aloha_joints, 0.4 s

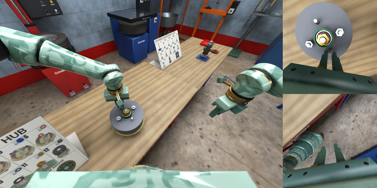R joints 100 80 -102 129 -125 101 -3, 343 -346 189, 0 0 -100, 36 -93 0, 27. L joints 114 23 -129 108 -100 65 -113, 424 117 140, 0 1 -100, -14 99 1, 14. Torso joints 372. Base. Head 0 50. Camera 131 0 585, 64 0 -77, 0 -100 0
[1.987, 0.398, -2.252, 1.889, -1.737, 1.139, -1.964, 0.13, 1.745, 1.397, -1.786, 2.258, -2.188, 1.759, -0.049, 0.25, 0.372, 0.000, 0.000, 0.000, -0.002, 0.873]

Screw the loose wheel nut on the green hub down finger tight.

[1.955, 0.382, -2.273, 1.868, -1.751, 1.105, -2.034, 0.13, 1.744, 1.394, -1.786, 2.253, -2.187, 1.758, -0.051, 0.25, 0.372, 0.000, 0.000, 0.000, -0.001, 0.873]
